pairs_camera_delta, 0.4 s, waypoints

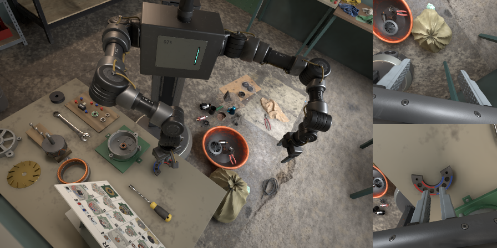R -97 159 955, -19 55 81, -81 38 -44, 18. L 495 150 1119, -19 55 81, -2 82 -57, 88. Base. Camera 973, 18 -55 -81

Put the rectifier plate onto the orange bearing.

R: position x=+7 y=+11 z=+7 rotation rx=-0.3 ry=+0.1 rz=-0.2 | L: position x=+0 y=+0 z=+0 rotation rx=-0.1 ry=+0.4 rz=+0.4 | base forward=+0 left=+0 turn_left=+0.0
